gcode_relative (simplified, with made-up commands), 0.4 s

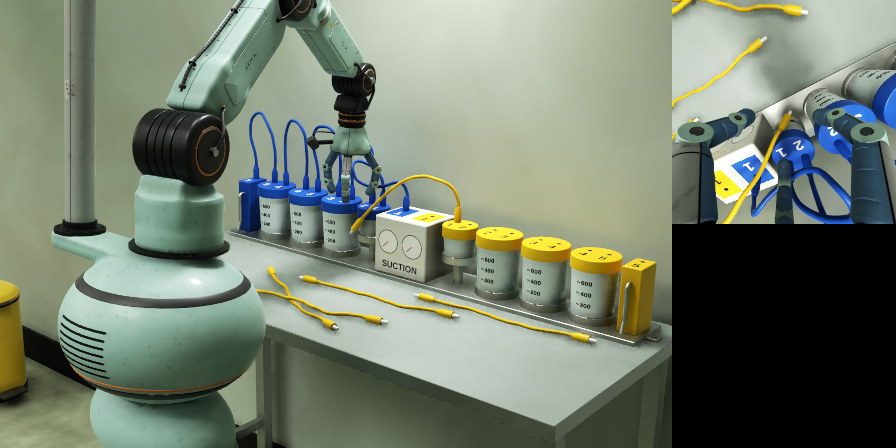R 567 130 184, 1 6 -100, 84 54 4, 77, tips 0 -45 147, 39 23 147, -42 25 146. Base. Camera -983 -1177 676, 73 63 -27, 66 -75 0

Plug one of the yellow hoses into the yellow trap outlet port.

G91 G1 X-2.8 Y1.4 Z28.6 A0.0 B0.0 C0.0 S76.6
M100 (middle) 2.1 -2.0 0.9
